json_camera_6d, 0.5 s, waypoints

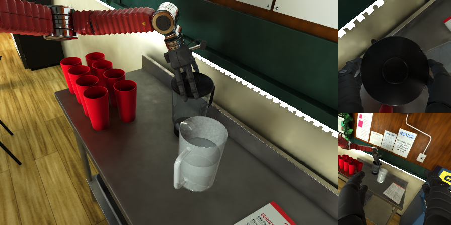R -252 133 9, 62 -40 68, 75 6 -65, 126, tips 18 -74 147, 18 74 147, -18 74 147, -18 -74 147. L 77 -97 835, 37 74 56, -11 64 -76, 126, tips 19 78 144, 18 -77 144, -18 -76 144, -18 77 143. Camera 638, 3 -80 -60
{"right": {"position": [-0.252, 0.133, 0.009], "rotation": [-0.220, -0.915, -0.339, 0.755, 0.060, -0.653], "gripper": 0.126, "thumb": [0.018, -0.074, 0.147], "index": [0.018, 0.074, 0.147], "middle": [-0.018, 0.074, 0.147], "ring": [-0.018, -0.074, 0.147]}, "left": {"position": [0.077, -0.097, 0.835], "rotation": [0.924, -0.220, -0.314, -0.108, 0.637, -0.763], "gripper": 0.126, "thumb": [0.019, 0.078, 0.144], "index": [0.018, -0.077, 0.144], "middle": [-0.018, -0.076, 0.144], "ring": [-0.018, 0.077, 0.143]}}

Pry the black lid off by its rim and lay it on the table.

{"right": {"position": [-0.253, 0.134, 0.009], "rotation": [-0.221, -0.915, -0.339, 0.755, 0.059, -0.653], "gripper": 0.126, "thumb": [0.018, -0.074, 0.147], "index": [0.018, 0.074, 0.147], "middle": [-0.018, 0.074, 0.147], "ring": [-0.018, -0.074, 0.147]}, "left": {"position": [0.077, -0.104, 0.830], "rotation": [0.908, -0.223, -0.355, -0.106, 0.697, -0.709], "gripper": 0.124, "thumb": [0.018, 0.059, 0.149], "index": [0.018, -0.046, 0.151], "middle": [-0.018, -0.046, 0.151], "ring": [-0.018, 0.046, 0.151]}}
